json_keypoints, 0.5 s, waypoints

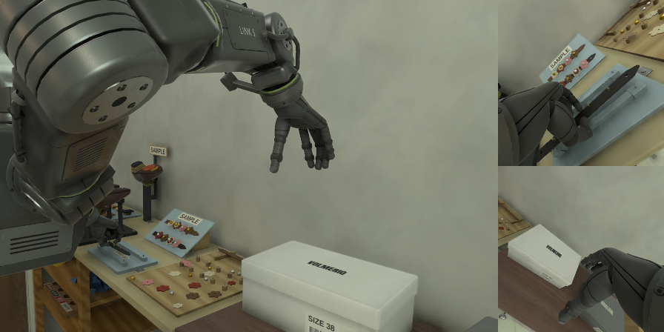R 372 -371 419, 0 0 -100, 100 0 0, 81, tips 13 -10 103, 18 89 104, 3 90 105, -11 90 102, -24 88 86. L 407 446 53, 12 0 -99, -99 1 -12, 6, tips 15 -25 90, 15 -51 92, 5 -37 56, -8 -35 50, -18 -34 45. Base. Camera -104 -767 494, 68 72 -13, 73 -68 2
{"right": {"points": [372.0, -371.5, 539.2, 321.5, -371.4, 419.3, 422.1, -371.4, 419.2], "thumb": [12.5, -10.4, 103.3], "index": [17.7, 89.0, 104.3], "middle": [3.3, 89.6, 105.3], "ring": [-10.5, 89.9, 102.2], "little": [-23.7, 87.8, 85.8]}, "left": {"points": [392.6, 446.6, 171.9, 394.2, 446.5, 51.2, 420.5, 446.2, 54.4], "thumb": [15.0, -25.1, 90.3], "index": [14.9, -50.8, 92.1], "middle": [5.2, -37.4, 55.7], "ring": [-8.2, -34.9, 49.6], "little": [-18.0, -34.4, 44.9]}, "base": [0.0, 0.0, 0.000]}

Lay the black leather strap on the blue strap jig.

{"right": {"points": [372.2, -371.9, 539.0, 321.7, -371.8, 419.0, 422.3, -371.8, 418.9]}, "left": {"points": [392.3, 447.7, 170.0, 396.9, 447.8, 49.6, 416.7, 447.6, 52.0], "thumb": [14.1, -26.3, 89.8], "index": [15.4, -47.1, 90.4], "middle": [5.2, -37.5, 55.7], "ring": [-8.3, -34.0, 50.1], "little": [-17.7, -34.5, 44.8]}, "base": [-0.1, 0.2, 0.000]}
